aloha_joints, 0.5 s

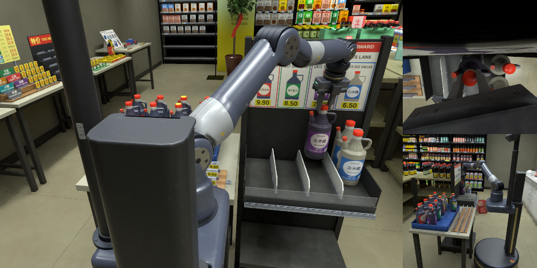R joints 45 59 34 10 81 -61, 551 -436 278, 20 5 -98, 26 -97 0, 29. Torso joints 575. Base. Camera -478 -140 642, 89 16 -44, 16 -99 -2
[0.787, 1.029, 0.587, 0.182, 1.422, -1.065, 0.27, 0.575, 0.000, 0.000, 0.000]

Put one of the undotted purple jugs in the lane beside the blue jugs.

[0.779, 1.080, 0.645, 0.185, 1.315, -1.078, 0.00, 0.575, 0.000, 0.000, 0.000]
